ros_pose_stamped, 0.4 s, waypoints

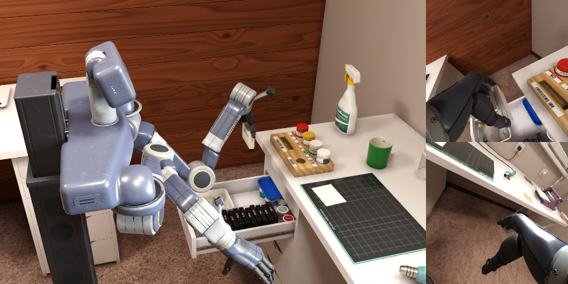R 347 -247 277, 3 1 -100, 92 -39 2, 96, tips 15 -12 123, 21 106 124, 4 106 125, -13 107 122, -28 104 102. L 543 349 364, 25 1 -97, 0 -100 -1, 60, tips 15 4 124, 15 -97 126, 6 -45 63, -10 -42 56, -22 -42 51. Base. Camera 36 -1090 1254, 21 82 -53, 97 -25 0
right_pose: {position: {x: 0.3470, y: -0.2472, z: 0.2767}, orientation: {x: 0.834, y: 0.552, z: 0.014, w: 0.003}}
right_gripper: {position: 0.0960}
right_thumb: {thumb_x: 0.0149, thumb_y: -0.0120, thumb_z: 0.1231}
right_index: {index_x: 0.0211, index_y: 0.1056, index_z: 0.1242}
right_middle: {middle_x: 0.0039, middle_y: 0.1063, middle_z: 0.1253}
right_ring: {ring_x: -0.0125, ring_y: 0.1067, ring_z: 0.1216}
right_little: {little_x: -0.0282, little_y: 0.1043, little_z: 0.1022}
left_pose: {position: {x: 0.5434, y: 0.3492, z: 0.3643}, orientation: {x: -0.992, y: 0.002, z: -0.125, w: 0.007}}
left_gripper: {position: 0.0601}
left_thumb: {thumb_x: 0.0151, thumb_y: 0.0044, thumb_z: 0.1241}
left_index: {index_x: 0.0150, index_y: -0.0965, index_z: 0.1255}
left_middle: {middle_x: 0.0065, middle_y: -0.0449, middle_z: 0.0628}
left_ring: {ring_x: -0.0097, ring_y: -0.0421, ring_z: 0.0565}
left_little: {little_x: -0.0219, little_y: -0.0418, little_z: 0.0514}
base: {forward: 0.0000, left: 0.0000, turn_left: 0.000}

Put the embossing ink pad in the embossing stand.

right_pose: {position: {x: 0.3468, y: -0.2472, z: 0.2766}, orientation: {x: 0.834, y: 0.552, z: 0.014, w: 0.002}}
left_pose: {position: {x: 0.6413, y: 0.3411, z: 0.3675}, orientation: {x: -0.992, y: 0.000, z: -0.129, w: 0.011}}
left_gripper: {position: 0.0447}
left_thumb: {thumb_x: 0.0161, thumb_y: -0.0200, thumb_z: 0.1258}
left_index: {index_x: 0.0159, index_y: -0.0733, index_z: 0.1267}
left_middle: {middle_x: 0.0065, middle_y: -0.0450, middle_z: 0.0628}
left_ring: {ring_x: -0.0098, ring_y: -0.0423, ring_z: 0.0564}
left_little: {little_x: -0.0216, little_y: -0.0419, little_z: 0.0513}
